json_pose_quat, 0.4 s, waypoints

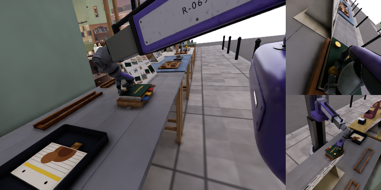R 644 -149 860, 1 1 -100, 0 -100 -1, 3, tips 18 30 104, 18 64 105, 7 32 71, -8 28 66, -17 31 57. Base. Camera 176 306 1107, 57 -73 -39, -81 -57 -12
{"arm": {"position": [0.644, -0.149, 0.860], "rotation": [0.004, -1.000, -0.002, -0.005], "gripper": 0.003, "thumb": [0.018, 0.030, 0.104], "index": [0.018, 0.064, 0.105], "middle": [0.007, 0.032, 0.071], "ring": [-0.008, 0.028, 0.066], "little": [-0.017, 0.031, 0.057]}, "base": [0.000, 0.000, 0.000]}

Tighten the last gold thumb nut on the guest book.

{"arm": {"position": [0.646, -0.147, 0.860], "rotation": [0.000, -0.897, 0.442, 0.001], "gripper": 0.000, "thumb": [0.019, 0.039, 0.100], "index": [0.020, 0.053, 0.099], "ring": [-0.008, 0.028, 0.064], "little": [-0.017, 0.031, 0.058]}}
